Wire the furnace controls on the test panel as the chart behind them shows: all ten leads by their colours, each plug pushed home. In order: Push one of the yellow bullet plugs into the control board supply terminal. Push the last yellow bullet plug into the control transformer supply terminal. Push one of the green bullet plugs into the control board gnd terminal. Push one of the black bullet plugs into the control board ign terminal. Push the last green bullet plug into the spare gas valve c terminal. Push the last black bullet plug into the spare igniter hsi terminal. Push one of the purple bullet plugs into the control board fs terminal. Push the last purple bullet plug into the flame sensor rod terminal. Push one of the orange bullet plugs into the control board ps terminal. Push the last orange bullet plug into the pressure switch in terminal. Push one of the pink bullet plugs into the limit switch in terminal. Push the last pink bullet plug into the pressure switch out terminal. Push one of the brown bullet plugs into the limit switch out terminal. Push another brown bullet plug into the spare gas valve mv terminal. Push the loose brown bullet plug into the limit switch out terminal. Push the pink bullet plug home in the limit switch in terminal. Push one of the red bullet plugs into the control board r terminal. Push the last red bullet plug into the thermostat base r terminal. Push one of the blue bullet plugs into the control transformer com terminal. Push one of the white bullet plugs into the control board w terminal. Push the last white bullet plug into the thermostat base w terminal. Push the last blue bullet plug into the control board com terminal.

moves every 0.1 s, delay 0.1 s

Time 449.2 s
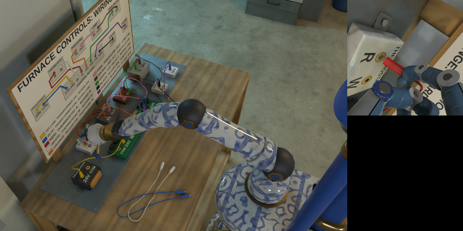C550 R407788457424559526444420519012t500528603i506502641m493502641e517703421

R508508498
R507513498
R506514497
R505513496
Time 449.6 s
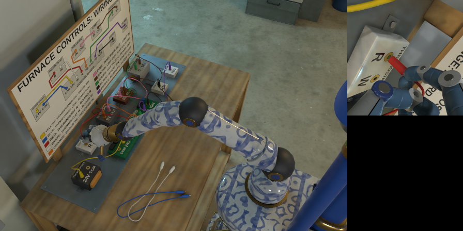C550 R410789456424559527444419519015t500529603i506505642m493505642e518701421

R502510498
R499506500
R498503501m515490489
R498499501
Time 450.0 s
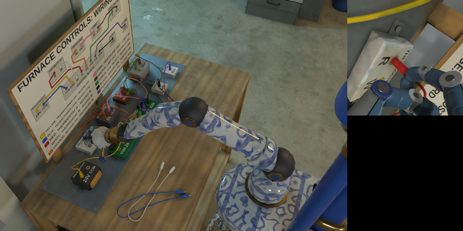C550 R410791456424559527444419519016t500529603i507506642m493506642e518702421

R498496501t500500499
R498495501t500500498i486496492m515494490
R499495500
hold
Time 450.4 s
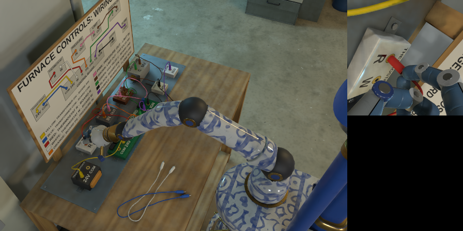C550 R410790456424560526443420519012t500529602i507501642m493501641e518701421

hold
hold
Rt500500502i507504502m495504501
Ri512507502m488507502
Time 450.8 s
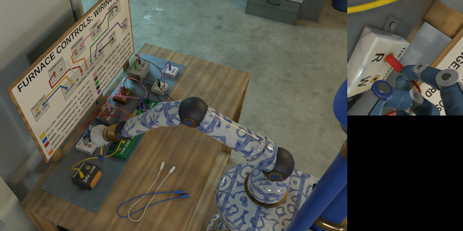C550 R409789456424560526443420519012t500529601i506500641m493500641e518701421

Ri511506501m489506501
Ri511507503m488507504
Rt500500499i502503503m498503504
Rt500500498i498502503m503501503
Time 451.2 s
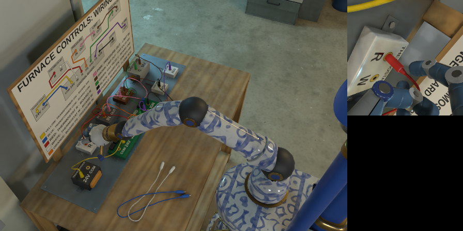C550 R409789456424560526443420519027t500528603i516506643m483506642e518701421

Ri495500502m505499502
Rm504499501
Rt500500501
hold
